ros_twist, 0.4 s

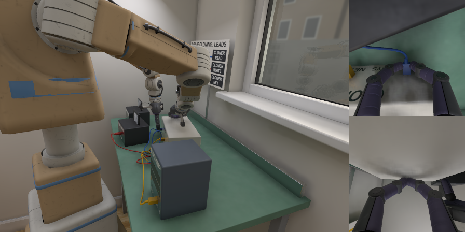R 529 72 112, 37 71 -60, -89 45 -2, 0, tips 0 -5 145, 0 5 145. L 448 116 47, 9 -4 -100, 46 89 1, 9, tips 0 12 146, 0 -13 146. Base. Camera -62 -682 446, 58 75 -33, 80 -60 4

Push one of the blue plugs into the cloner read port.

right_twist: {linear: {x: 0.007, y: -0.009, z: 0.094}, angular: {x: 0.05, y: 0.16, z: -0.02}}
right_gripper: {position: 0.027}
right_thumb: {thumb_x: 0.000, thumb_y: -0.096, thumb_z: 0.035}
right_index: {index_x: 0.000, index_y: 0.121, index_z: 0.056}
left_twist: {linear: {x: -0.010, y: 0.007, z: 0.088}, angular: {x: -0.08, y: 0.08, z: 0.00}}
left_gripper: {position: 0.020}
left_thumb: {thumb_x: 0.000, thumb_y: 0.061, thumb_z: 0.022}
left_index: {index_x: 0.000, index_y: -0.078, index_z: 0.035}
cmd_vel: {linear: {x: 0.000, y: 0.000}, angular: {z: 0.000}}
